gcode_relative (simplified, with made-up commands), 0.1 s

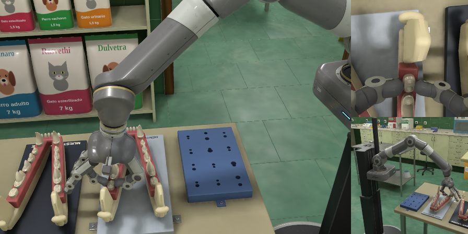R 755 20 1022, 14 -4 -99, 94 -30 14, 15, tips 0 -21 157, 30 101 173, 0 17 159, -30 100 174. Base. Camera 762 763 1754, -19 -79 -59, -97 25 -2

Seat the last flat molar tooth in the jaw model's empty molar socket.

G91 G1 X-2.2 Y0.1 Z5.7 A0.0 B0.0 C0.0 S22.3
M100 (index) 0.0 4.7 -2.6
M100 (middle) 0.0 1.0 0.0
M100 (ring) 0.0 4.6 -2.5
